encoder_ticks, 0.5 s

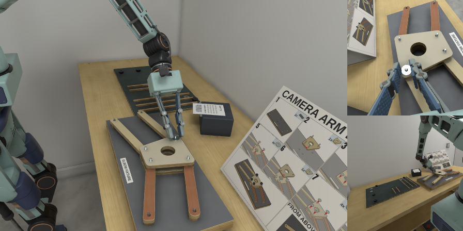R joints 9 51 -7 93 -61 43 -54, 547 -328 96, 0 -70 -72, -100 0 0, 22. Torso joints 440. Base. Camera 302 -897 541, 33 78 -53, 93 -36 5
2151,2624,1963,3108,1353,2541,1432,22,440,0,0,2048

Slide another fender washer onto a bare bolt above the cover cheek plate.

2152,2609,1966,3112,1358,2549,1421,37,440,0,0,2048
